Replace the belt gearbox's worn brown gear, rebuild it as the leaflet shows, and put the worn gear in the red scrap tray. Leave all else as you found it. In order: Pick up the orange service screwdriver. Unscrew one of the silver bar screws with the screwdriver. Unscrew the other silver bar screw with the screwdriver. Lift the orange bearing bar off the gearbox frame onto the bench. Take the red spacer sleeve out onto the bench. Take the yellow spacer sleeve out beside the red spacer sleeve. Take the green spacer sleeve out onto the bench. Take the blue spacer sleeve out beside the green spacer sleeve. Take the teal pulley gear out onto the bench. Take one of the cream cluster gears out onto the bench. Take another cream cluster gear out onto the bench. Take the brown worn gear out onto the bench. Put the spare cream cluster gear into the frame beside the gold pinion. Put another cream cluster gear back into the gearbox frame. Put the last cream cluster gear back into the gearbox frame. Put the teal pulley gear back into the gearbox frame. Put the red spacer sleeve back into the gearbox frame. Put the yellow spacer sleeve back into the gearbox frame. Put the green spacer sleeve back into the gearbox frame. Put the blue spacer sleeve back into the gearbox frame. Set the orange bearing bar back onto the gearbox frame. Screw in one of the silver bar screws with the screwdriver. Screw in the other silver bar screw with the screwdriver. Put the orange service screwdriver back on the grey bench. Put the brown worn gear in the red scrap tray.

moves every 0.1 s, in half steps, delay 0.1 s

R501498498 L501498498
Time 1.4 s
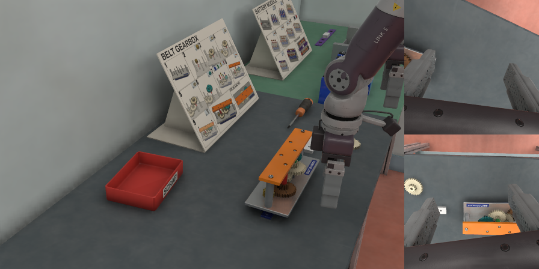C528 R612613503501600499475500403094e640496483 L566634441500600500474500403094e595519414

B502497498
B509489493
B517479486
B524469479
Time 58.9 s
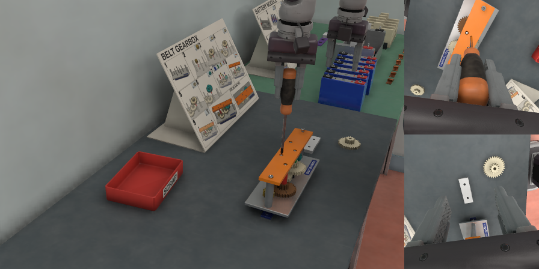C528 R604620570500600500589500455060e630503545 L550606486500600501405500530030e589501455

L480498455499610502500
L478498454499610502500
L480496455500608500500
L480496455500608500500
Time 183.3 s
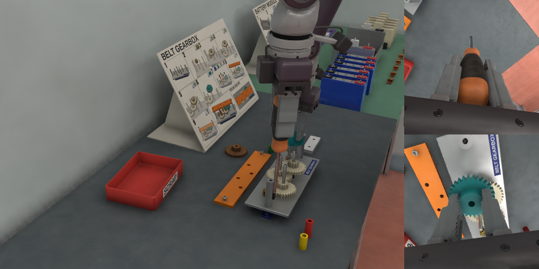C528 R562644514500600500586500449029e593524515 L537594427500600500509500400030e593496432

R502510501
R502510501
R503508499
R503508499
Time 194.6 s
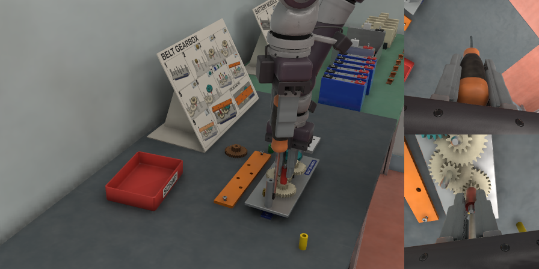C528 R554655487500600500589500455015e589538498 L537594427500600500509500400030e593496432

hold
R504498501
R504496501
R503474499
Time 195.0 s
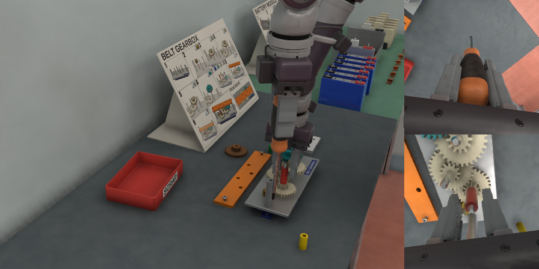C528 R555655488500600500589500455030e589537498 L537594427500600500509500400030e593496432

R503446499
R507444471
R512462436
R513480412
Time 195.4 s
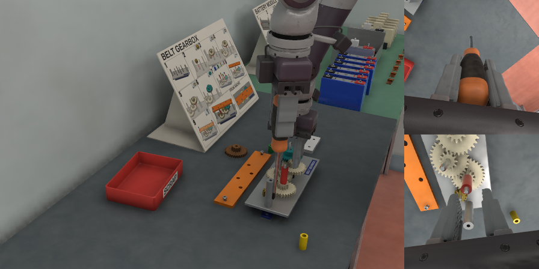C528 R555645483500600500589500455030e592531497 L537594427500600500509500400030e593496432

R514492401
R514500398
R515504399
R513522410
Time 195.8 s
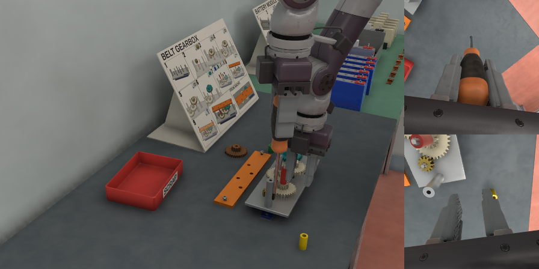C528 R558644461500600501589500455030e596533485 L537594427500600500509500400030e593496432

R513548424
R509564451
R505570479
R502548497
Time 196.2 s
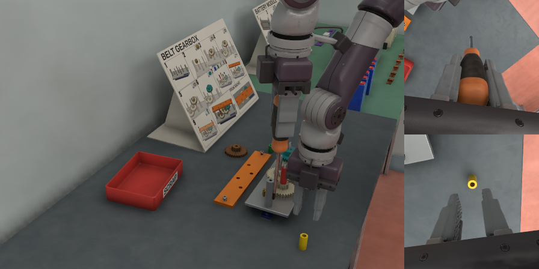C528 R559655447500600501589500455030e597544475 L537594427500600500509500400030e593496432

hold
R503502502
hold
hold
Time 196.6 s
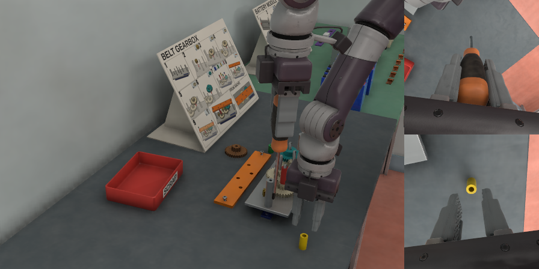C528 R559659447500600500589500455030e596549474 L537594427500600500509500400030e593496432

hold
R501524503
R502548504
R502550504
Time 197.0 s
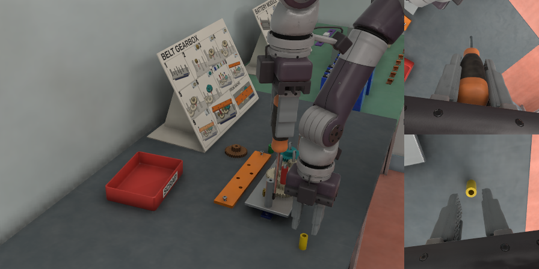C528 R559663447500600500589500455030e596551473 L537594427500600500509500400030e593496432

R503542502
R503524502
hold
hold
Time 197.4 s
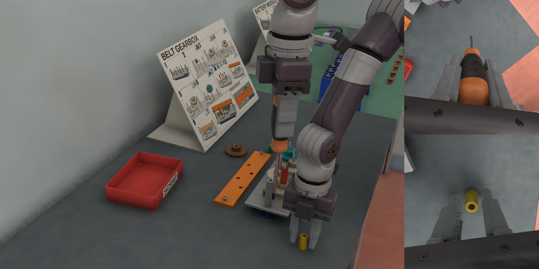C528 R559671447500600500589500455030e595559473 L537594427500600500509500400030e593496432

hold
R502498501500500500470
hold
hold
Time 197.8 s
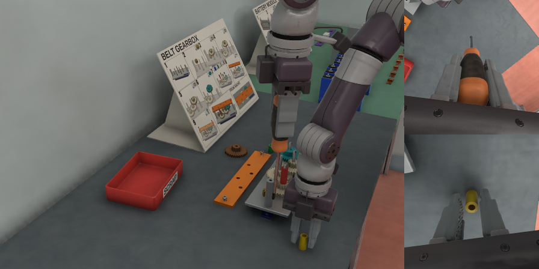C528 R559671447500600500589500455014e595559473 L537594427500600500509500400030e593496432

hold
R503494499
R503468499
R503440502
R503418502
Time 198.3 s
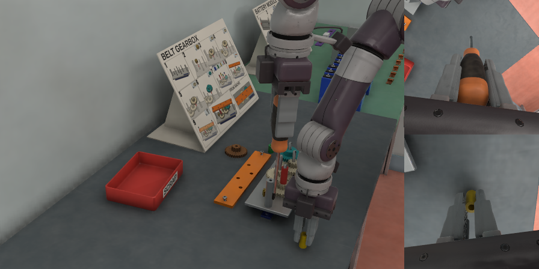C528 R559668447500600500589500455014e595556473 L537594427500600500509500400030e593496432

R502406504
R500402514
R499412533
R496436560
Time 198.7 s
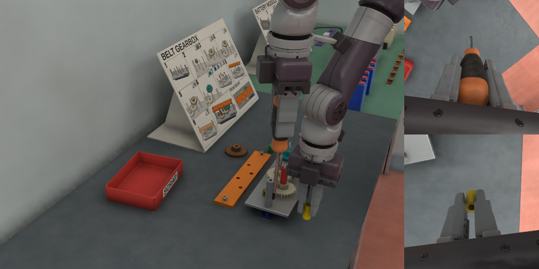C528 R559649449500600500589500455014e598540476 L537594427500600500509500400030e593496432

R492464584
R490484597
R489494601
R490498600
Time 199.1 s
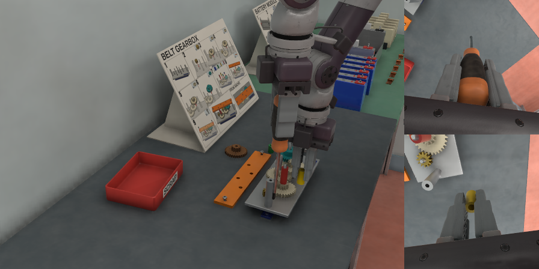C528 R558640465500600499589500455014e597529487 L537594427500600500509500400030e593496432

R490498600
R490498600502500501500
R491500598
R494514573
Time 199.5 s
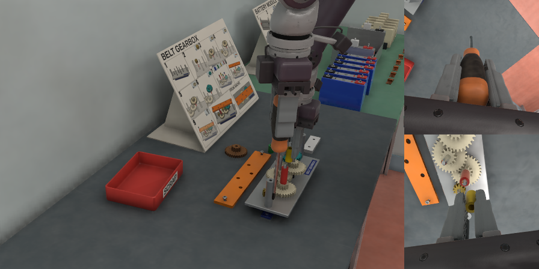C528 R555640487500600499589499455014e595526499 L537594427500600500509500400030e593496432

R497524547
R499516523
R502504508
hold
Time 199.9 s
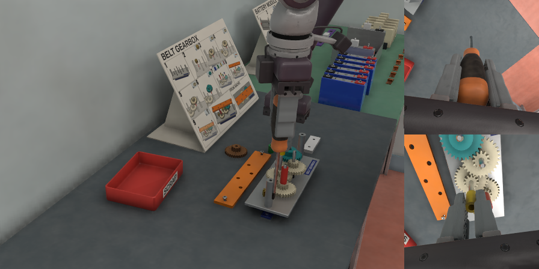C528 R554644498500600500589500455014e592528506 L537594427500600500509500400030e593496432

hold
hold
R504502501
R504504501
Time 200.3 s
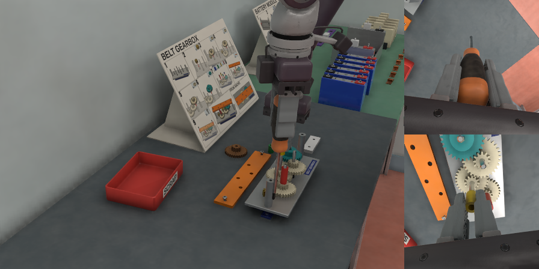C528 R554644498500600500589500455014e592528506 L537594427500600500509500400030e593496432

R503506499
R503508499
R503508502
R503510502
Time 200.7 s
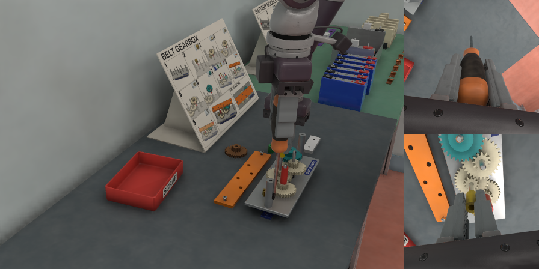C528 R554645498500600500589500455014e592530505 L537594427500600500509500400030e593496432

R503510499
R503508499
R504508501
R504508501
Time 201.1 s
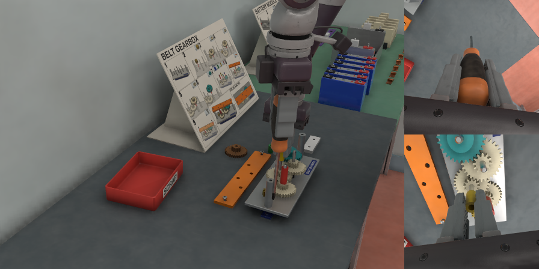C528 R554648498500600500589500455014e591531505 L537594427500600500509500400030e593496432

R504508501
R504510501
R504510501
R504508501
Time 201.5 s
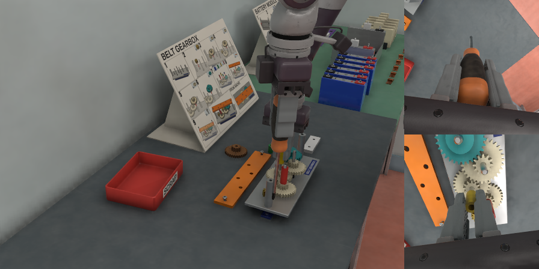C528 R554650498500600500589500455014e590533505 L537594427500600500509500400030e593496432

R504508501
R504508501
R504510501
R504510501
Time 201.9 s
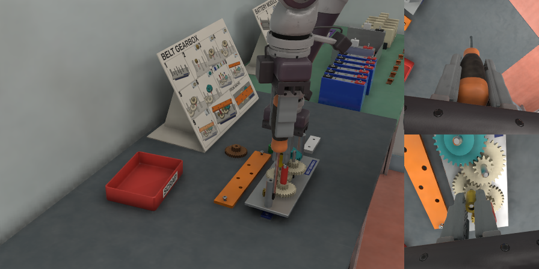C528 R554652498500600500589500455014e589535505 L537594427500600500509500400030e593496432

R504510501
R504508501
R504508501
R504508501
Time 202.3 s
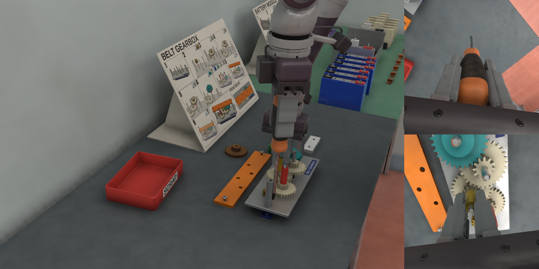C528 R554654498500600500589500455014e589537505 L537594427500600500509500400030e593496432

R504508501
R502498501
hold
hold
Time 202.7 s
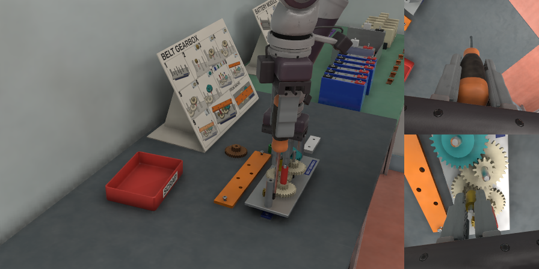C528 R554655498500600500589500455014e588537505 L537594427500600500509500400030e593496432

hold
R504498501
hold
R503498499500500500515
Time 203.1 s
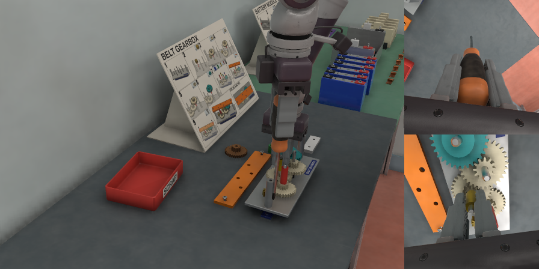C528 R554655498500600500589500455014e588537505 L537594427500600500509500400030e593496432

hold
hold
R503498502
hold
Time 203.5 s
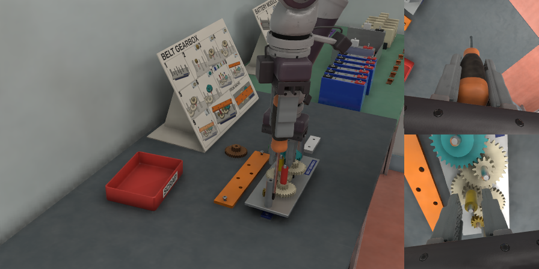C528 R554655498500600500589500455029e588537505 L537594427500600500509500400030e593496432

R503480502
R502450501
R504444522
R507458558
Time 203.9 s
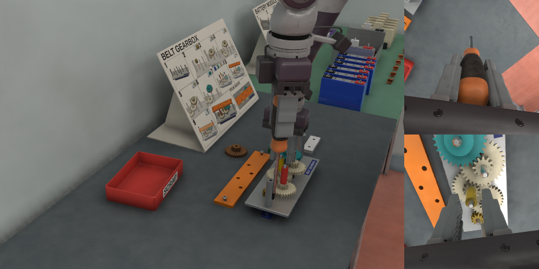C528 R554650498500600500589500455029e590533505 L537594427500600500509500400030e593496432

R506476584
R506490598
R507498604
R507500604
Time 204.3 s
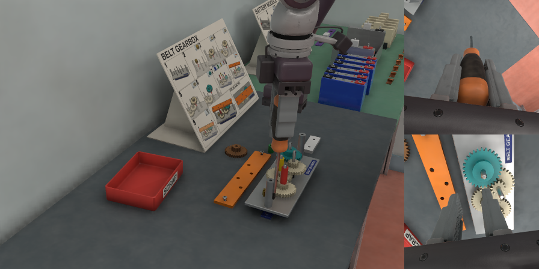C528 R555644514500600499589500455029e592527516 L537594427500600500509500400030e593496432

R508502602
R509506600
R507528589
R505558571
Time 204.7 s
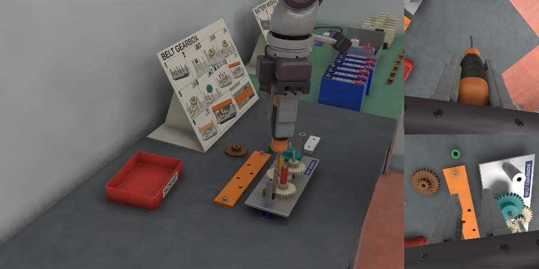C528 R556645536500600499589499455029e593528530 L537594427500600500509500400030e593496432

R504574544
R503574517
R502550504
R503520499
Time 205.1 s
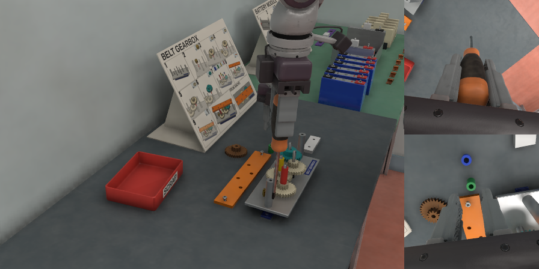C528 R556659547501600499589499455029e589540538 L537594427500600500509500400030e593496432

hold
R503500499502500501500
hold
hold
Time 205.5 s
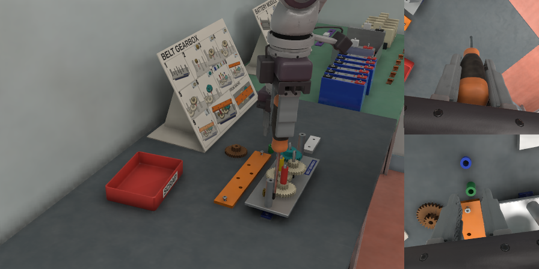C528 R557662547500600500589500455029e588543538 L537594427500600500509500400030e593496432

R502502501
R500522500
R501544498
R501550498
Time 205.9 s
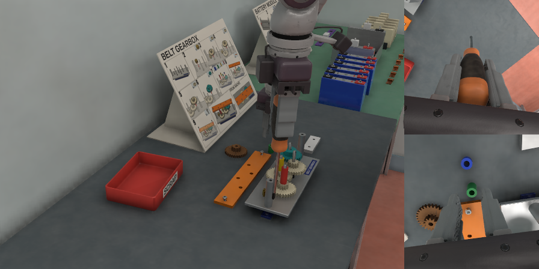C528 R556664547500600500589500455029e587545538 L537594427500600500509500400030e593496432

R502542501
R502524501
hold
R503498499
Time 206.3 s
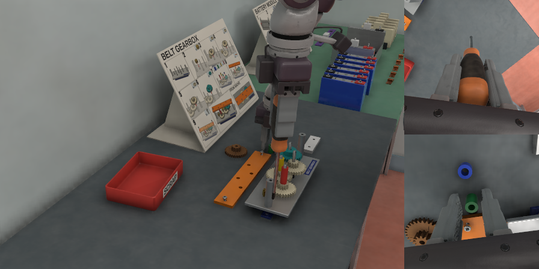C528 R556673547500600500589500455029e585553538 L537594427500600500509500400030e593496432

hold
R503498499500500500471
hold
hold
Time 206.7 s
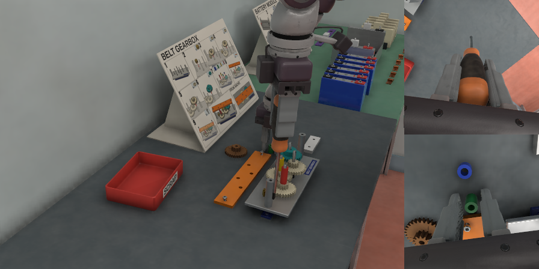C528 R556673546500600500589500455014e585553538 L537594427500600500509500400030e593496432

hold
R502492501
R502466501
R503438499
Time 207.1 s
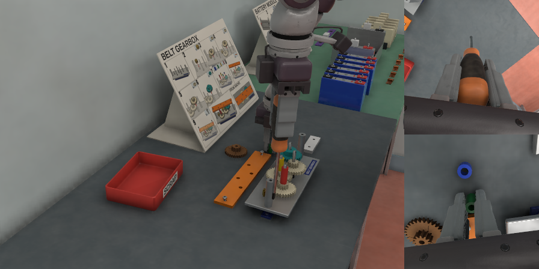C528 R556673546500600500589500455014e585552538 L537594427500600500509500400030e593496432

R503414499
R505402496
R506404480
R508414460
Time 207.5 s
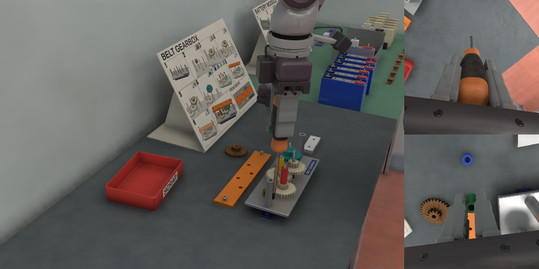C528 R556655546499600500589501455014e590537537 L537594427500600500509500400030e593496432

R512442433
R516472409
R518490399
R519496397
